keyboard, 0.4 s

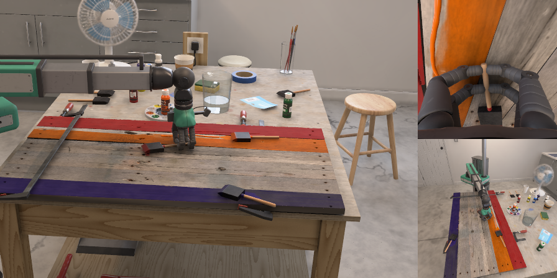R -62 848 1734, 1 100 1, 29 1 -96, 3, tips 18 -13 127, 18 5 128, -18 8 126, -18 -11 126. Camera 874, 1 42 91, 100 -3 0

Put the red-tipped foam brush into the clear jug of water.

> a1 r41 x3 thumb 0 1 -2 index 0 -2 -2 middle 0 -2 -1 ring 0 1 -1
